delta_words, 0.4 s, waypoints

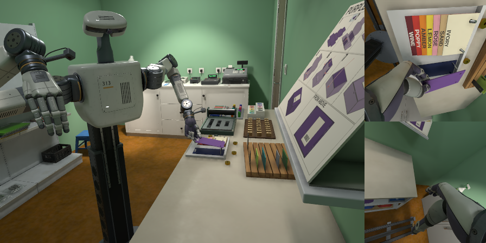R -331 176 597, 0 100 0, 64 0 -77, 96, tips 15 -12 123, 21 106 124, 4 106 125, -13 107 122, -28 104 102. L 73 476 1229, 32 17 -93, 11 -98 -14, 0, tips 15 -40 124, 23 -53 125, 6 -53 125, -10 -43 56, -22 -42 51. Base. Camera 559, -1 29 96, 100 5 0

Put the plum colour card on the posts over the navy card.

R right 1 near 1 L left 4 down 5 away 2 ccw 1 tipleft 1t502482493i498509496m499509495r500500500l500500500 B500500500
